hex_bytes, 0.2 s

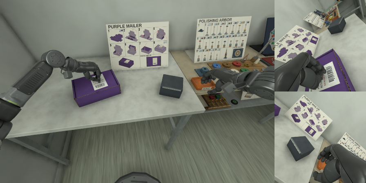R 313 383 371, -5 97 25, -20 -26 94, 36, tips 15 21 124, 21 73 125, 4 73 125, -12 73 122, -27 75 109. L -221 444 482, 14 99 10, -81 17 -56, 0, tips 15 -47 117, 25 -50 126, 4 -46 123, -13 -51 122, -28 -53 110. Base. Head 3 44. Camera 545, 0 74 67, 100 0 0

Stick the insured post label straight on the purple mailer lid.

8008008008008008009EE80080080080080080080080080080080080080080080087B823835800800800FFF800800800800800800800800800800800800800800800800800800800800
